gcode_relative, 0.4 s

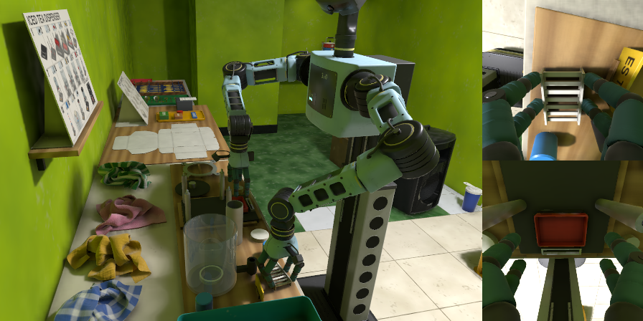R 384 -17 897, 0 0 -100, -1 -100 0, 96, tips 19 -56 132, 19 56 132, -19 56 132, -19 -56 132. L 355 363 815, 0 0 -100, 99 17 0, 46, tips 18 31 131, 19 -32 131, -19 -31 131, -19 31 131. Base. Camera 640 1082 1484, -21 -89 -40, -97 23 2

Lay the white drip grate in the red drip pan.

T1 G91 G1 X-19.5 Y-58.7 Z64.2 A0.0 B0.0 C0.0 S96.3
T2 G91 G1 X0.3 Y-0.4 Z12.6 A0.0 B0.0 C0.0 S29.6
T2 M100 (thumb) 0.0 -7.7 -1.6
T2 M100 (index) 0.0 11.7 -3.1
T2 M100 (middle) 0.0 11.3 -3.1
T2 M100 (ring) 0.0 -11.1 -3.0
